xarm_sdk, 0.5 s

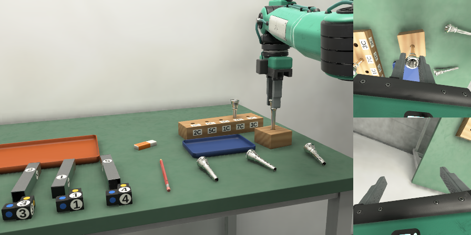R 667 -27 267, 2 3 -100, 8 100 4, 110. L 528 321 115, 0 0 -100, -71 70 0, 26. Camera 140 1192 319, 62 -75 -25, -78 -63 -3
right.set_servo_cartesian([666.6, -27.3, 267.3, 178.0, 0.8, 175.3])
right.set_gripper_position(850)
left.set_servo_cartesian([527.8, 320.9, 115.2, 180.0, -0.1, -134.6])
left.set_gripper_position(201)

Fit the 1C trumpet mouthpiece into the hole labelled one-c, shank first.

right.set_servo_cartesian([666.8, -27.5, 267.0, 178.0, 0.8, 175.3])
left.set_servo_cartesian([594.2, 316.7, 153.5, 179.9, -0.1, -134.6])
left.set_gripper_position(0)
